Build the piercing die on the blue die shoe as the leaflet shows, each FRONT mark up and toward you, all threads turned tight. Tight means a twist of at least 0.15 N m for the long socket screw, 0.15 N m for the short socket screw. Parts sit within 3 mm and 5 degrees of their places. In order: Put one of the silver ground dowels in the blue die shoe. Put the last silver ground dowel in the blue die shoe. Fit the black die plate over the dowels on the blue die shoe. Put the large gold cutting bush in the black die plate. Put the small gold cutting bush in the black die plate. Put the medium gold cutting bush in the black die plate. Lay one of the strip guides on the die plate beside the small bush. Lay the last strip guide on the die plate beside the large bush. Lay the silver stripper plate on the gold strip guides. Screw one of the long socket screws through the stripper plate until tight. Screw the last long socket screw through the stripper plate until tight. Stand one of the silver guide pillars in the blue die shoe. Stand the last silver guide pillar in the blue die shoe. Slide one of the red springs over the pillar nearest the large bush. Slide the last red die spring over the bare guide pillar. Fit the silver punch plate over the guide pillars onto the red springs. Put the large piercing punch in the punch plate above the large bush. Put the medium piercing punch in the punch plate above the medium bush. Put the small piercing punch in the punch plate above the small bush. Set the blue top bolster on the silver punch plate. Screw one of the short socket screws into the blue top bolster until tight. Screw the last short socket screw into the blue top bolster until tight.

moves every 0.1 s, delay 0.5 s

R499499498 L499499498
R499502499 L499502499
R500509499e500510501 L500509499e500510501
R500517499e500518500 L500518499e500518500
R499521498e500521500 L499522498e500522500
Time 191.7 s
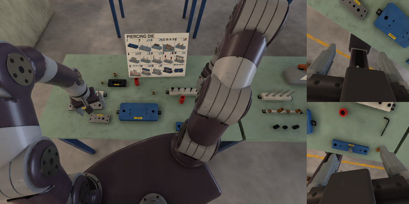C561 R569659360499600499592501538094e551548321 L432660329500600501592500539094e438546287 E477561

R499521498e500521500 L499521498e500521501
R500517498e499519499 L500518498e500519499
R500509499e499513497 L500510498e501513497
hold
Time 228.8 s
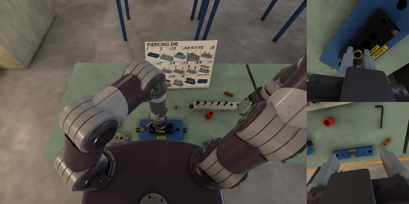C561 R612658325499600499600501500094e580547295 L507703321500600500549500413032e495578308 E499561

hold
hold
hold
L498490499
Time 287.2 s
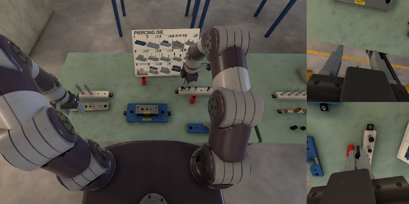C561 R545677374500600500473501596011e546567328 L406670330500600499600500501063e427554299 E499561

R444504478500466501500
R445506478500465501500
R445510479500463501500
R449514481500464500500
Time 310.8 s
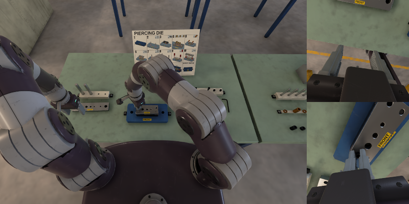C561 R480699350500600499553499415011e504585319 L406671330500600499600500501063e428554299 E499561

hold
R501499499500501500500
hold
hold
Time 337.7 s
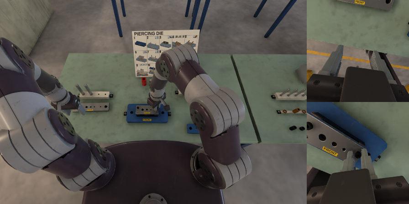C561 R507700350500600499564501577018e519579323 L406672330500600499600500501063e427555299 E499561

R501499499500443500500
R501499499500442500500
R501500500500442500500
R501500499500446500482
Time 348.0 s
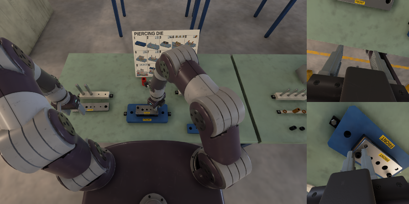C561 R507700350500600499433500426017e519580323 L406672330500600500600500501063e427555299 E499561

R501500499500442501500
R501500499500443501500
R502499499500443500500
R501499499500441500500
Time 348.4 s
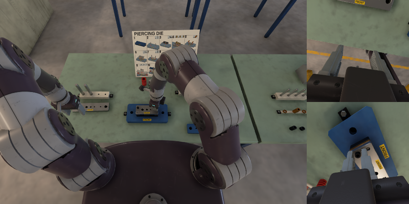C561 R506700350501600499476499403017e519580323 L406672330500600499600500501063e427555299 E499561

R501499499500442500500
R501499499500443500500
R501499499500442500500
R501500499500442500500
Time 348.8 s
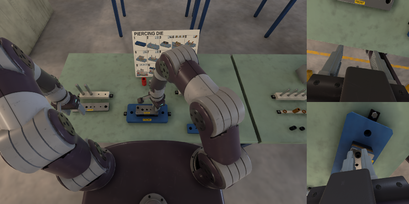C561 R507700350500600500570500428017e519580323 L406672330500600499600500501063e427555299 E499561

R501500499500443500500
R501499499500442500500
R501499499500441500500
R501499499500442500500
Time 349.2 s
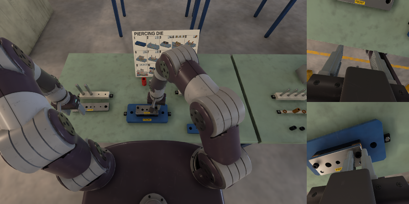C561 R506700350500600499599500510017e519580323 L406672330500600499600500501063e427555299 E499561

R501499499500443500500
R501499499501442500500
R501499499501441500500
R501499499500441500500
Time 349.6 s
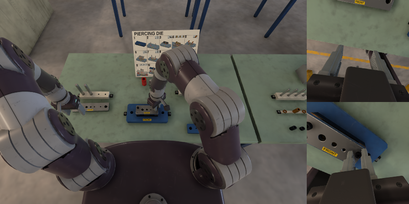C561 R506700350500600499563501578017e519580323 L406672330500600499600500501063e427555299 E499561

R501499499500443500500
R501500500500442500500
R501500499500442500500
R501499499500447500482
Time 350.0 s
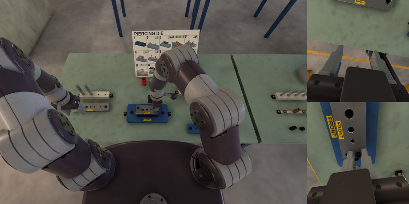C561 R507700350500600499478501598017e519580323 L406672330500600499600500501063e427555299 E499561

R501499499500467500500
R501499499500489501500
hold
hold
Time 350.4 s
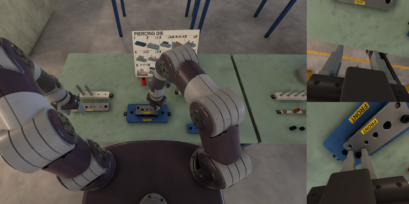C561 R507700350501600499410501544017e519580323 L406672330500600499600500501063e427555299 E499561

hold
R501499499500525500500
R501499499500549500500
R501499499500557500500
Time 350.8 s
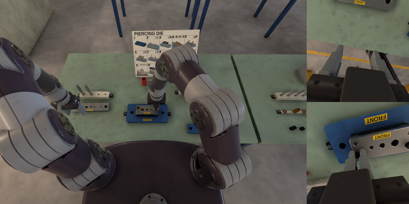C561 R507700350500600499400500504011e519580323 L406672330500600499600500501063e427555299 E499561

R501499499500557499500
R501499499500557499500
R501499499500558500500
R501499499500558500500
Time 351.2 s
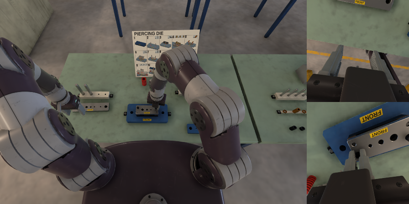C561 R507700350500600499405500531010e519580323 L406672330500600499600500501063e427555299 E499561

R501499499500557500500
R501499499500557500500
R501499499500557500500
R501499499500557500500
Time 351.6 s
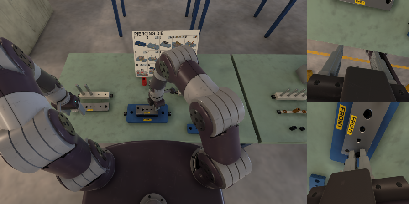C561 R507700350500600499474501597010e519580323 L406672330500600499600500501063e427555299 E499561

R501499499500556500500
R501499499500557500500
R501499499500557500500
R501499499500557500500
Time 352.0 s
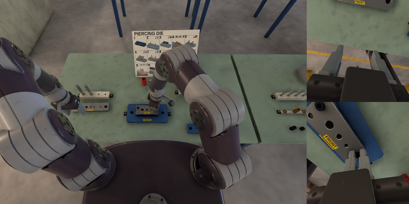C561 R507700350500600499550501587010e519580323 L406672330500600499600500501063e427555299 E499561

R501499499500557500500
R501499499500558500500
R501499499500557500500
R501499499500557500500
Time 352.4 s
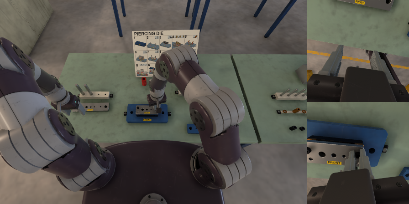C561 R507700350500600499599500517010e519580323 L406672330500600499600500501063e427555299 E499561

R501499499500557500500
R501499499500557499500
R501499499500553499500
R501499499501533500500
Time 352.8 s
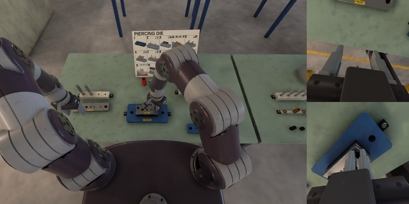C561 R507700350500600499575499434010e519580323 L406672330500600499600500501063e427555299 E499561

R501499499501511500500
hold
hold
R500499499500500501510
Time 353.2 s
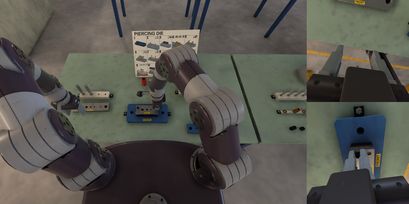C561 R507700350501600499498499400012e519580323 L406672330500600499600500501063e427555299 E499561

R500499499500500501505
hold
hold
hold
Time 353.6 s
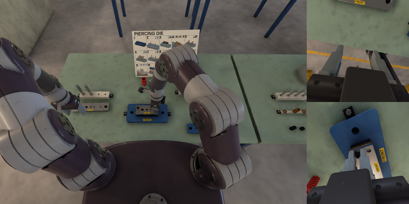C561 R507700350501600499479499402012e518580323 L406672330500600499600500501063e427555299 E499561

hold
R501493499
R501486499
R501484499
R501486499
R502492499
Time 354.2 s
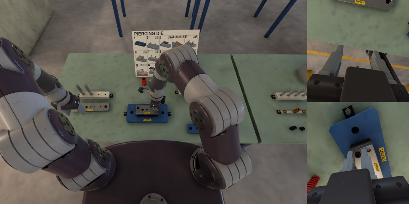C561 R506700350500600499479499402017e519580323 L406672330500600499600500501063e427555299 E499561

R501497499
hold
hold
B501500500
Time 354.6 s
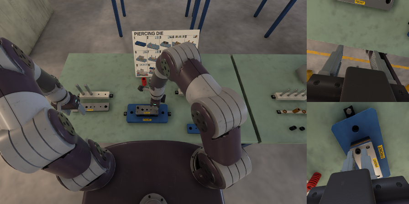C561 R506696350500600500479500402017e519576322 L406672330500600499600500501063e427555299 E499561

B509496500
B521491500
B530488500
B529489500
B518493500
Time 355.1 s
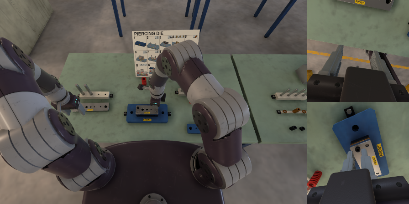C561 R506694350500600499479499402017e520574321 L406672330500600499600500501063e427555299 E499561

hold
hold
hold
hold
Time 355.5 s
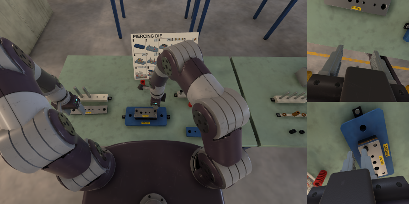C561 R507694350500600499479499402017e521575324 L407672330500600500600500501063e428555302 E499561

hold
R503502505
hold
hold
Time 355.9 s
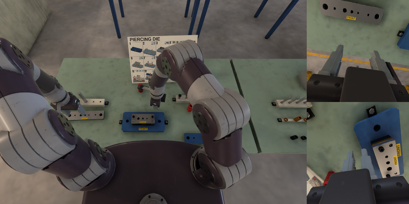C561 R506694348500600499479499402017e519574319 L406672328500600500600500501063e427555297 E499561

hold
R502497498500499500500 L500499501500500500471
R510488498500494500500 L496499517
R520477497500487500500 L492498534
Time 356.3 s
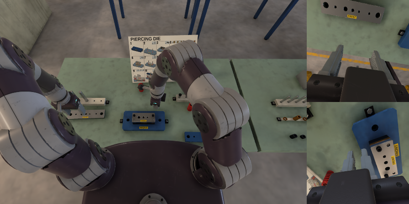C561 R507694349500600499479499402017e520575321 L406672330500600499600500501063e427556299 E499561

R534473494500478500500 L488499547501501500500
R548473490500470500500 L485500554501501501500
R556476487500467500500 L484504557501501501500
R559480486500468499500 L485509554
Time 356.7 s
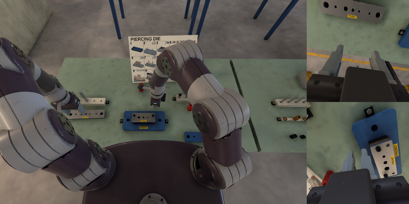C561 R507693350500600499480499402017e520574322 L406672330500600500600500501056e427556300 E499561

R559483487500469499500 L489514540
R559485487499469498500 L493517525
R561486486499468498500 L497511512
R561488486500469499500
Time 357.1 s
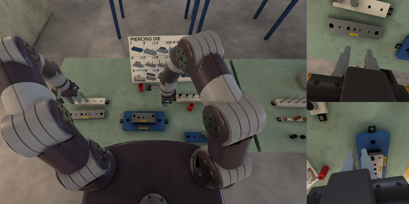C561 R521683347499600500512500401017e530563317 L401672349500600499600500500034e425563310 E499561

R562490486500468499500
R561491486500467498500
R560493487500467498500
R559496487499466498500
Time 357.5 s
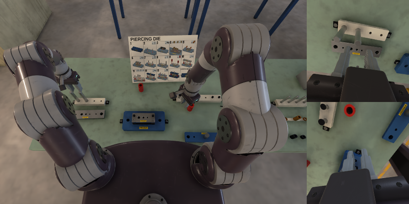C561 R546675341499600500557501418017e547555311 L395678368500600499600500500034e421577321 E499561

R548502489499470498500
R535505492500477498500
R519503494500487498500
hold
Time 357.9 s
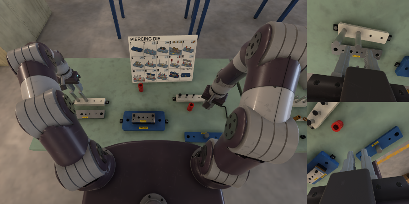C561 R572671336498600501589502455017e562551305 L395679369500600500600500500034e420577322 E499561

hold
R500500499
hold
hold
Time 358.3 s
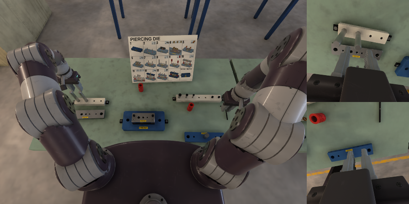C561 R592671332498600501600502497017e573553303 L395679369500600500600500500034e420577322 E499561

hold
R500499499 L501499500
hold
hold
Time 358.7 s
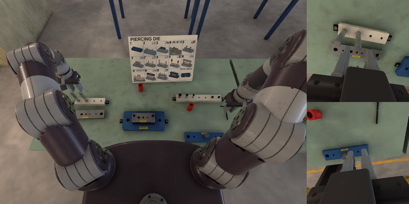C561 R594671331500600500600500501017e574553303 L395679369500600500600500500034e420577322 E499561

hold
L500511499501501500500
L500522499
L500525499501500500500
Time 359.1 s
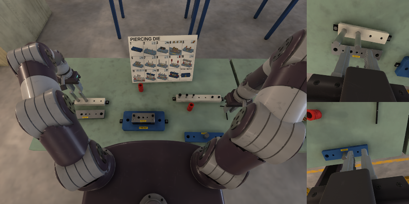C561 R594671331500600500600500501017e574553303 L395679369500600500600500500034e420578322 E499561

L500522499
L500513499
L500503499
hold
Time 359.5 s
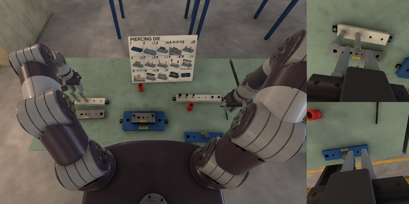C561 R593671331500600500600500501017e574553303 L395682369500600501600500499034e420579322 E499561

L501499498500500500466
hold
L500499499
hold
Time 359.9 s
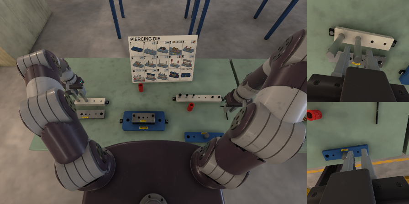C561 R594671331500600500600500501017e574553302 L395690369500600501600500499034e419585324 E499561

hold
hold
L500489499
L501479499
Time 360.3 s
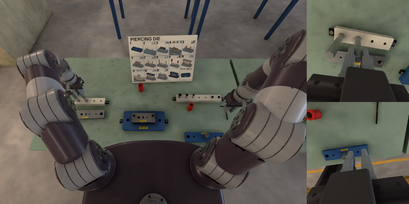C561 R594671331500600500600500501017e574553303 L395690369500600501600500499017e419585324 E499561

L508472497
L517469494
L531468490
L544469487
L551472485
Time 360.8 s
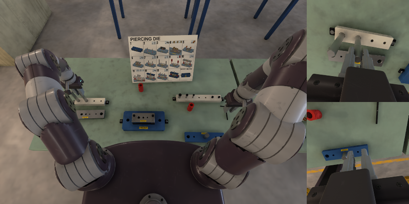C561 R594671331500600500600500501017e574553302 L395686369500600501600500499017e420582323 E499561

L553474484
L554476483
L554479483
L554481483
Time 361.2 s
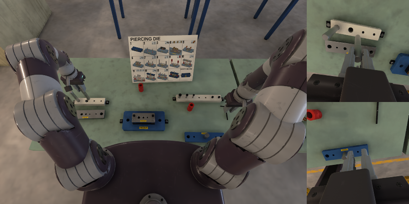C561 R594671331500600500600500501017e574553302 L405675366499600502600501499017e425572320 E499561

L555482483
L556485482
L555487482
L556489482
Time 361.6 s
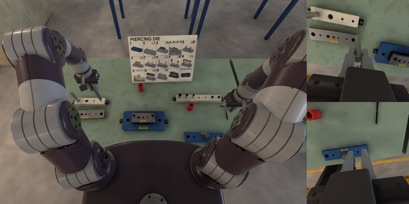C561 R593671331500600500600500501017e574553303 L428664359499600502600501499017e439558312 E499561

L556492483499500500500
L556495483
L557499483
L556504483
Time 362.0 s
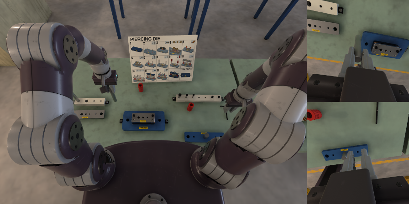C561 R593671331500600500600500501017e574553303 L453658352499600501600501499017e451550305 E499561

L555510483
L552520484
L546529486
L536540488
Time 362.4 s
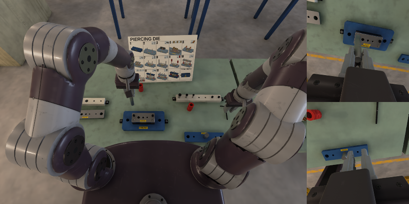C561 R593671331500600500600500501017e574553303 L477655345499600501600501499017e463547299 E499561

L525547491
L513542494
L504532496
L500517498
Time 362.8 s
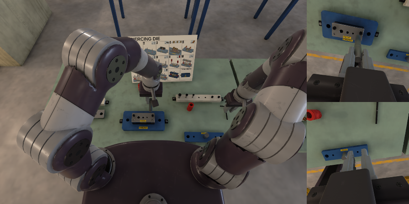C561 R593671331500600500600500501017e574553303 L501662338499600500600501499017e475551299 E499561

hold
hold
hold
hold
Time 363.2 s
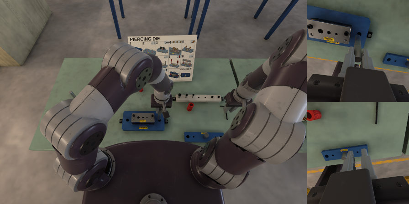C561 R593672331500600500600500501017e573553302 L511683335499600500600501499017e488566306 E499561

hold
L499499499
L498499499
hold
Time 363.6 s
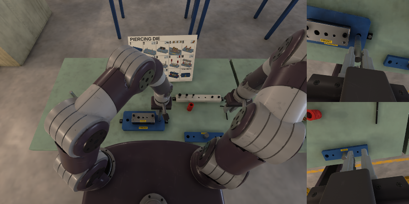C561 R593671331500600500600500501017e573553303 L511684335500600500600500499017e488567307 E499561

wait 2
L500502499500500499500
L500505500
L500505500
L500503499
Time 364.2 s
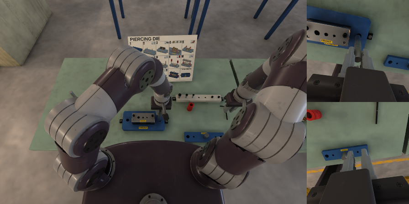C561 R593672331500600500600500501017e573553303 L511684335500600500600500499017e488567307 E499561

hold
hold
hold
hold
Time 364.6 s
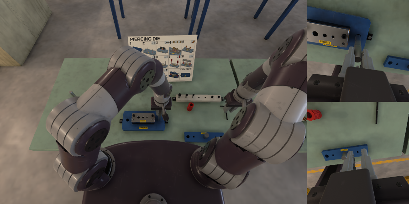C561 R593672331500600500600500501017e573553303 L511686335500600500600500499017e488568308 E499561

L499505499
L499511499
L499510499
L499506499
L499502499
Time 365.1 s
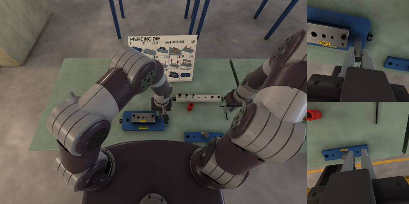C561 R593672331500600500600500501017e573553303 L511687335500600500600500499017e489569308 E499561

hold
hold
L499500499
L499501499500500500510
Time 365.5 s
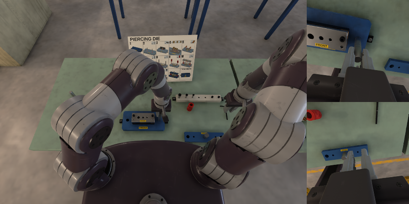C561 R593672331500600500600500501017e573553303 L511691335500600500600500499017e490572309 E499561

L499501499500500500508
hold
hold
hold
hold
